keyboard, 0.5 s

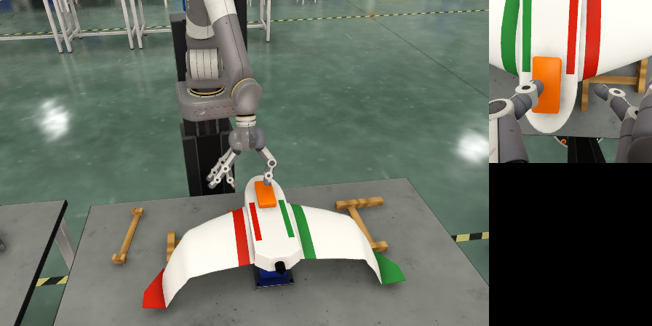R 6 728 904, 5 93 -36, -99 1 -12, 79, tips 0 -54 177, 30 120 161, 0 48 178, -30 125 157. Base. Camera 981, -1 59 81, 100 2 0

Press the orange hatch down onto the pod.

> d1 r40 s1 i3 x3 thumb 0 1 0 index 0 -3 2
